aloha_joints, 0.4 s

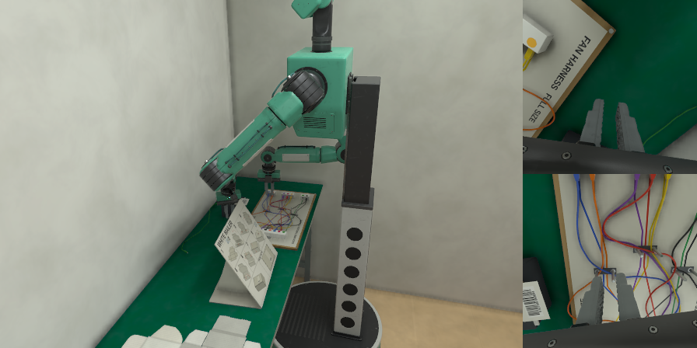R joints -19 2 -9 108 -2 -89 -90, 325 -206 100, 0 -2 -100, -99 -17 0, 16. L joints 46 19 -97 83 48 -64 14, 451 34 85, 2 -4 -100, 88 48 0, 16. Torso joints 897. Base. Camera -165 1485 990, 27 -87 -41, -96 -29 -3
[0.803, 0.336, -1.690, 1.447, 0.833, -1.123, 0.241, 0.15, -0.333, 0.043, -0.161, 1.890, -0.029, -1.554, -1.574, 0.15, 0.897, 0.000, 0.000, 0.000]

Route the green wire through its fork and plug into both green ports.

[0.818, 0.397, -1.622, 1.366, 0.883, -1.058, 0.306, 0.15, -0.124, -0.032, -0.247, 1.715, -0.071, -1.601, -1.576, 0.15, 0.897, 0.000, 0.000, 0.000]
